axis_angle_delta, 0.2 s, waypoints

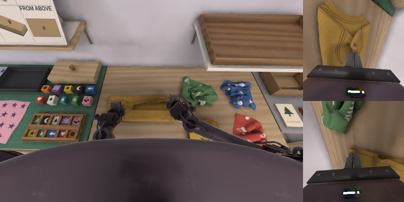R 463 -126 834, 66 0 -75, -75 1 -66, 4. L 416 187 837, 66 0 -75, 75 -1 66, 4. Base. Head 0 62. Camera 117 0 1482, 47 0 -88, 0 -100 0

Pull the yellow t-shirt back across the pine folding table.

right position: 0.0 0.0 -0.1; rotation: 0.02 1.00 0.00 1.1; gripper: 1.9
left position: 0.0 0.1 0.1; rotation: 0.01 1.00 0.00 1.6; gripper: 1.9
